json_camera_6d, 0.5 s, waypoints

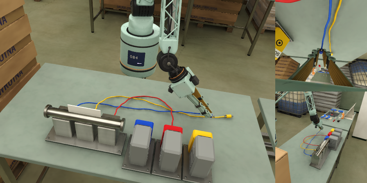R 342 101 1137, 63 71 33, 29 -60 74, 16. Camera 866, 7 -76 -65
{"arm": {"position": [0.342, 0.101, 1.137], "rotation": [-0.726, 0.371, 0.579, 0.286, -0.603, 0.745], "gripper": 0.016}}

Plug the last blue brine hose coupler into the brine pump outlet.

{"arm": {"position": [0.225, 0.068, 1.122], "rotation": [-0.503, 0.162, 0.849, 0.764, -0.377, 0.524], "gripper": 0.000}}
